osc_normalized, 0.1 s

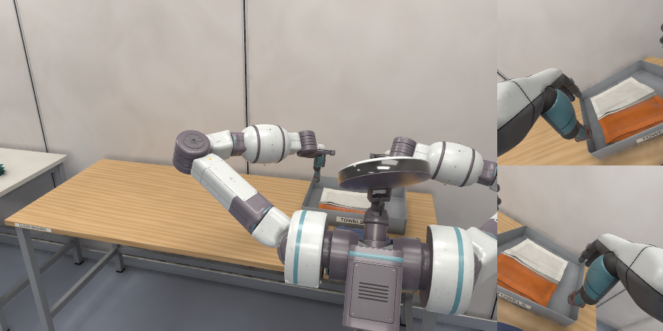R 709 -54 1046, 26 3 -97, 97 -1 26, 81, tips 21 7 153, 30 109 154, 6 109 155. L 716 226 1048, 27 -6 -96, -96 2 -27, 79, tips 21 -8 153, 30 -108 155, 6 -108 155. Base. Camera -976 58 1799, 88 25 -40, 26 -96 -2

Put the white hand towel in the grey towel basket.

[-0.040, -0.016, 0.029, 0.000, 0.000, 0.000, -0.46, 0.000, -0.008, 0.000, 0.000, 0.012, 0.000, 0.000, 0.006, 0.000, -0.039, 0.010, 0.027, 0.000, 0.000, 0.000, -0.46, 0.000, 0.000, 0.000, 0.000, 0.000, 0.000, 0.000, -0.009, 0.000, 0.000, 0.000, 0.000]
